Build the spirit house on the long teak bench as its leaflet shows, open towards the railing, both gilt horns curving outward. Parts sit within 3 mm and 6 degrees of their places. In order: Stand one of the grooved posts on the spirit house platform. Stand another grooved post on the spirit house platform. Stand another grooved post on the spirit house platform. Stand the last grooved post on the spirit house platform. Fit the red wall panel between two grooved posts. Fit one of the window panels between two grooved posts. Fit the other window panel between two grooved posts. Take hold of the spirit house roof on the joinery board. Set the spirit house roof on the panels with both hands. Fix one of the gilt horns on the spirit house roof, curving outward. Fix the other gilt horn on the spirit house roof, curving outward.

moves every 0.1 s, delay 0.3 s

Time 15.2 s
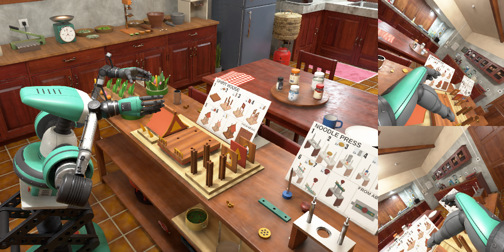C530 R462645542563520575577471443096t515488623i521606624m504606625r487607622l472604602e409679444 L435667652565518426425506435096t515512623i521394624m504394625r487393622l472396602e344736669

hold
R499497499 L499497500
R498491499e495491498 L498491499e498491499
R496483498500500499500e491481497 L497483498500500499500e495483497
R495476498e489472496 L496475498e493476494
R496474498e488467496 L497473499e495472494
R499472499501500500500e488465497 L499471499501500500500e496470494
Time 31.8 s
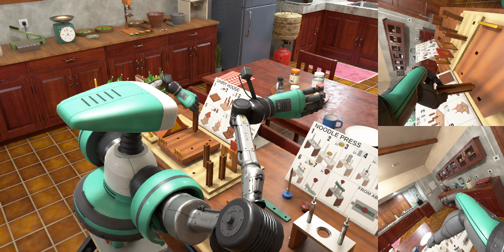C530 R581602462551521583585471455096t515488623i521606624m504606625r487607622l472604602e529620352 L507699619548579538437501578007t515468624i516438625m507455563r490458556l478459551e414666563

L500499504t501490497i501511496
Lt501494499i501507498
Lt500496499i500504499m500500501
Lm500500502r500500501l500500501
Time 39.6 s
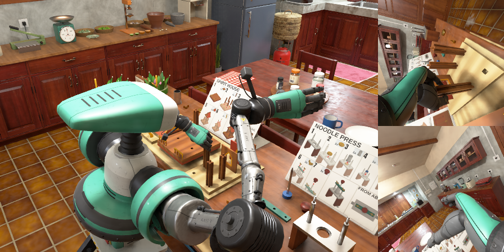C530 R581602462551521583585471455096t515488623i521606624m504606625r487607622l472604602e529620352 L520715558548579538438500579012t515473624i515436626m507456574r490460566l478461560e401666560

Lt501491498i502509497m500500497r500500497l501500497
L500498500t501489497l501500497
L500491500i501509497m500500497r500500497l501500497
L500483500m500500497r500500497l501499497
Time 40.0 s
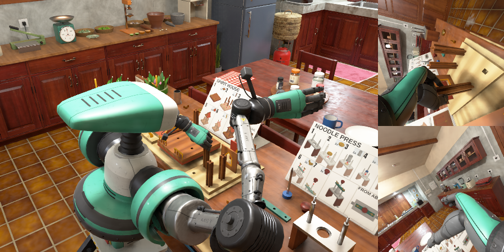C530 R581602462551521583585471455096t515488623i521606624m504606625r487607622l472604602e529620352 L520715558548579538438500579009t515472624i516440625m506456574r490460566l479461559e401666560

L499474501m500500497
L497467504m500500497r500500497l500500498
L496462510m500500497r500499497l500500498
L497463517
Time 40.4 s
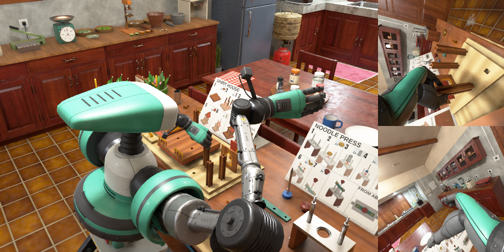C530 R581602462551521583585471455096t515488623i521606624m504606625r487607622l472604602e529620352 L520712559548579538438500579008t515471624i516440625m507456570r490460562l479461556e401665560

L501475532m500500497r500499498l500499498
L506490545
L510502552t501490497i502510497m500500497r500499498
L512506553500499500500m500499498l500499499
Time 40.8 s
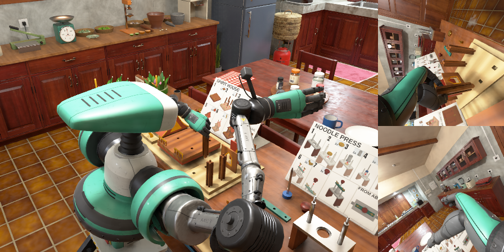C530 R581602462551521583585471455096t515488623i521606624m504606625r487607622l472604602e529620352 L519697564548579538438500579008t515471624i516440625m507456566r490459558l479460553e400663560

L512507552r499499499e526505506
L510507550t501489498i501511497r499499499
L509506544t501487497i501512496
L507506536501499500500
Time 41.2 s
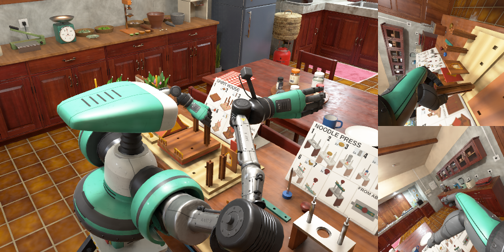C530 R581602462551521583585471455096t515488623i521606624m504606625r487607622l472604602e529620352 L522697582548580537438500579008t515470624i516440625m507456563r490458557l479459552e407665561

L505503526
L503501517
L502500508
hold
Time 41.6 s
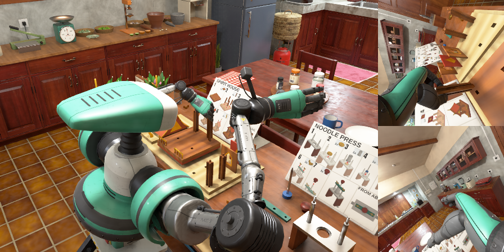C530 R581602462551521583585471455096t515488623i521606624m504606625r487607622l472604602e529620352 L526700602547580538438500578008t515470624i516440625m507455563r490457556l478459551e419668563

hold
hold
hold
L500504500501501500500
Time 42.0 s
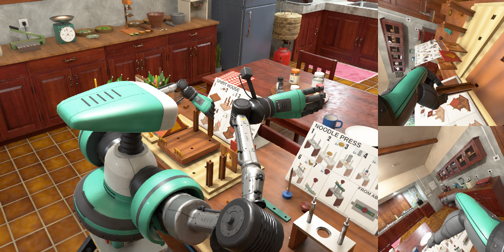C530 R581602462551521583585471455096t515488623i521606624m504606625r487607622l472604602e529620352 L527700605547579538438500578008t515470624i516440625m507455563r490457556l478459551e421668563

L500508499501501501500
L500510499
L500509499
L499509499
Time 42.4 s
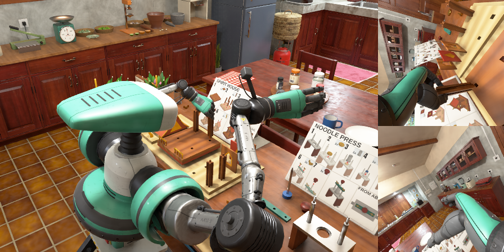C530 R581602462551521583585471455096t515488623i521606624m504606625r487607622l472604602e529620352 L527701605547579538438499579008t515470624i516440625m507455563r490457556l478459551e421668563

L499509499
L500508500
L500507500
L500505500
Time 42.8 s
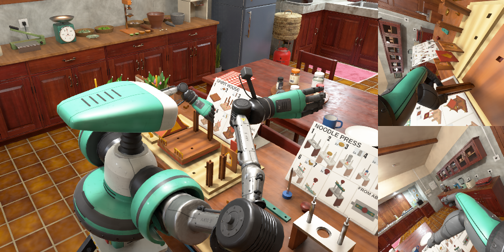C530 R581602462551521583585471455096t515488623i521606624m504606625r487607622l472604602e529620352 L526706604547580538438498579008t515470624i516440625m507455563r490457556l478459551e421670563

hold
hold
hold
hold
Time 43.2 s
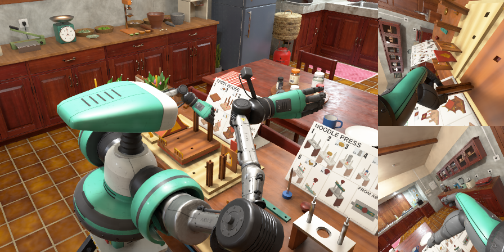C530 R581602462551521583585471455096t515488623i521606624m504606625r487607622l472604602e529620352 L526708604547580538438498579008t515471624i516440625m507455563r490457556l478459551e421670563

Lt501494498i501506498
Lt501500500i500501500
Lt500501500i500499500
Lt500501500i500499500
Lt500502500i500498500
Lt500503500i500498500
Lt500508500i499490500m500502503r500500503l500500502
Lt500506500m500501503r500501504l500501503
Lt500503500i500493500m500501507r500502507l501502506
Lm499501507
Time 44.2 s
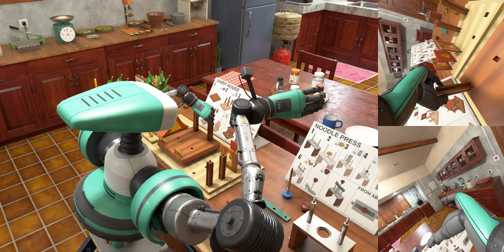C530 R581602462551521583585471455096t515488623i521606624m504606625r487607622l472604602e529620352 L526708604547580538438498579013t515473624i515437626m507455563r490457556l478459551e421670563

Lm499500506r500500503l500500503
Lm500499504r500500502l500500502
L499495499m500500502r500500502
L498486499m500500501
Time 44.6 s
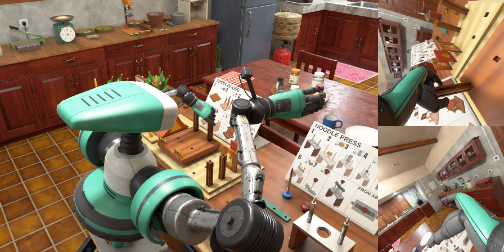C530 R581602462551521583585471455096t515488623i521606624m504606625r487607622l472604602e529620352 L526708604547580538438498579021t515479624i515428626m506457571r490459563l479461557e421670563

L497475497m500500501r500500502l501500501
L495466495
L495467484500501501500
L496476468499500502500
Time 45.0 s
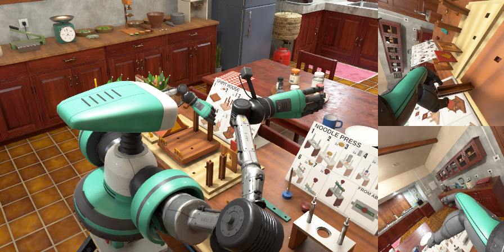C530 R581602462551521583585471455096t515488623i521606624m504606625r487607622l472604602e529620352 L526706604547579538438498579022t515479624i515427626m506457574r490459565l478461559e420670563

L497487453498500502500e479491498
L497496445498500502500e480491498
L497501442497500502500
L498503442497500502500
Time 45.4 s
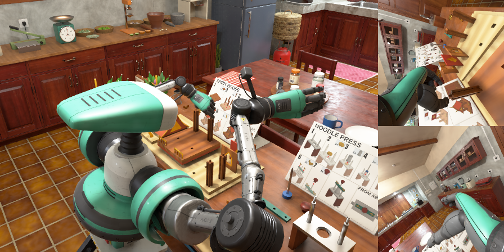C530 R581602462551521583585471455096t515488623i521606624m504606625r487607622l472604602e529620352 L524694598546580538438498579022t515479624i515427626m506457574r490459566l479461559e417666563

L498503443497501502500
L498504442497501503500
L498505443
L498507444498500502500
